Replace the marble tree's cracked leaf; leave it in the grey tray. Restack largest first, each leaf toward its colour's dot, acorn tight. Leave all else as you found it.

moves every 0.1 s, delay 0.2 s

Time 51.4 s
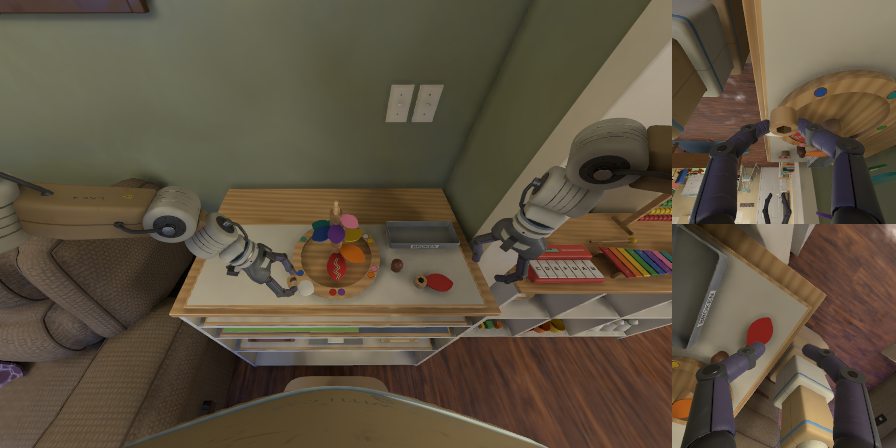C549 R591617320500600500552500414043t500470646i500529647e623526282 L469637318550587502494501600025t500521646i500479646e392547294 E500549

L496524499
L499514499t500488496i500518494
L499505499t500496499i500506499
L499501499t500501500i500499500
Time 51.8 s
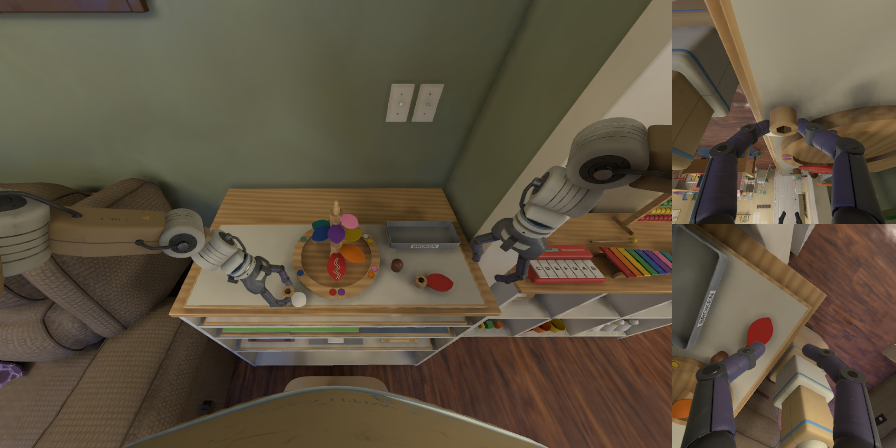C549 R591617320500600500552500414043t500470646i500529647e623526282 L466649318550586500500500600025t500521646i500479646e394554293 E500549

Lt500503500i500497500
Lt500505500i500495500
Lt500508500i500492500
Lt500506500i500494500
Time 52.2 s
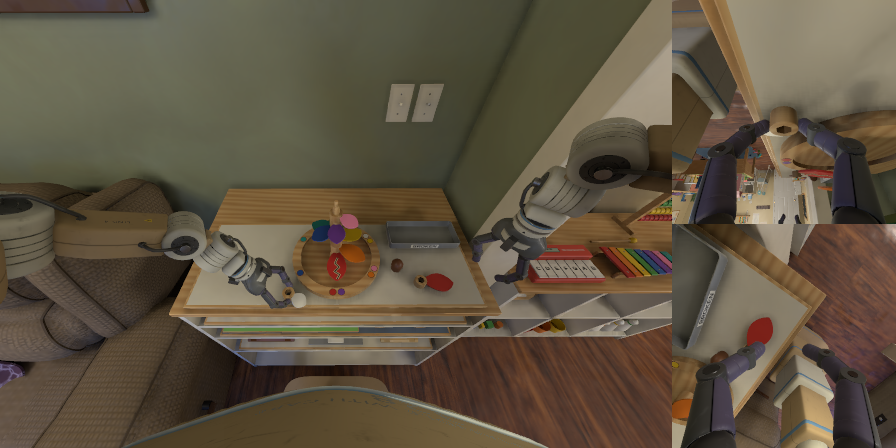C549 R591617320500600500552500414043t500470646i500529647e623526282 L466649318550587500500500600032t500525646i500476647e394554293 E500549

Lt500503500
Li500499500
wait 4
L501499499
hold
hold
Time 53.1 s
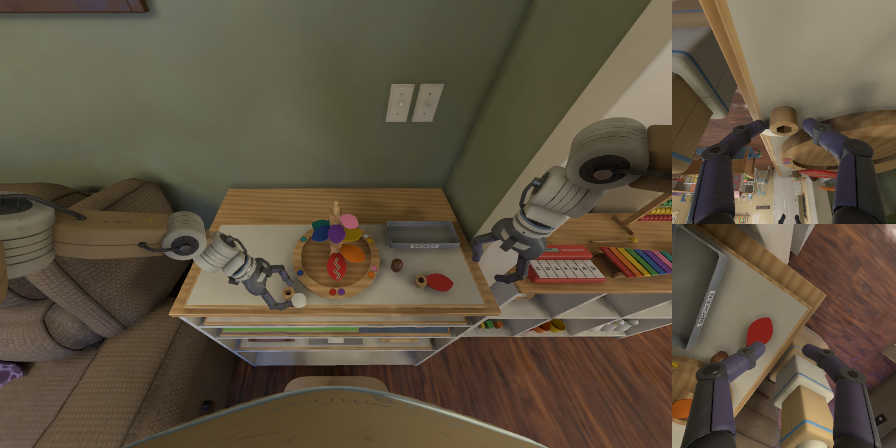C549 R591617320500600500552500414043t500470646i500529647e623526282 L466649318550587500499500600043t500530646i500470647e394554293 E500549

hold
L498491499
L497480501
L500465506
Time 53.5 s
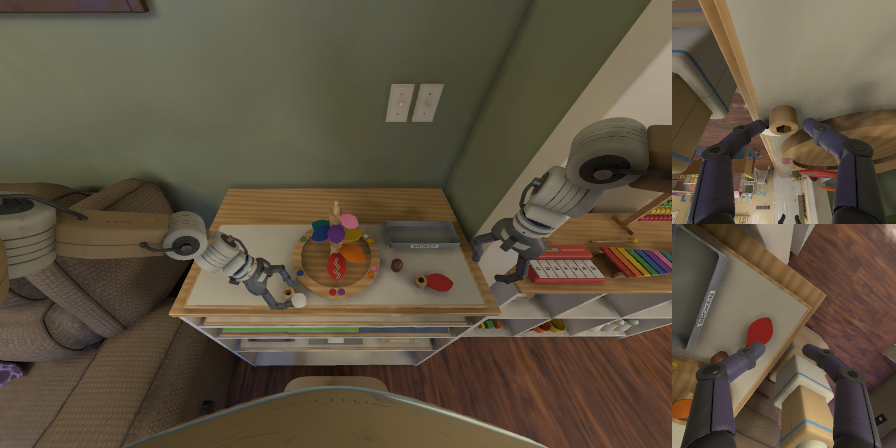C549 R591617320500600500552500414043t500470646i500529647e623526282 L466648318550587500500500600043t500530646i500470647e393554293 E500549

L506453512
L512444518e508465509
L518440523
L522440528500499500500
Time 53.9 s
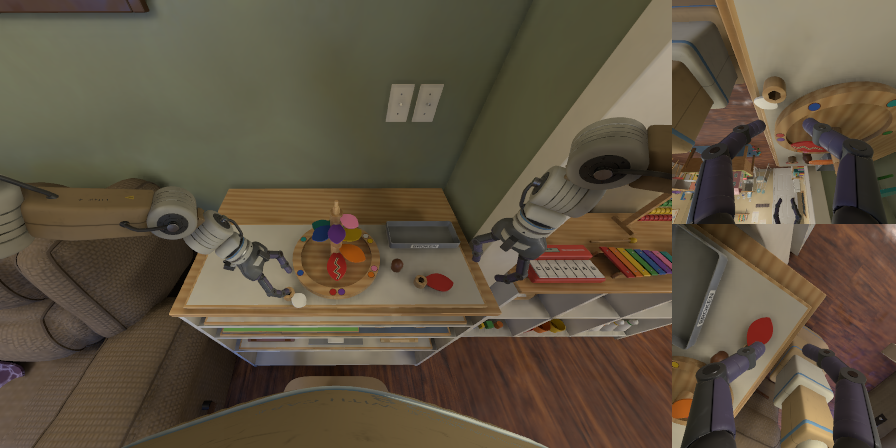C549 R591617320500600500552500414043t500470646i500529647e623526282 L469630323550586501499500600043t500530646i500470647e393543295 E500549

L525443530
L527446533
L529448535
L529455532
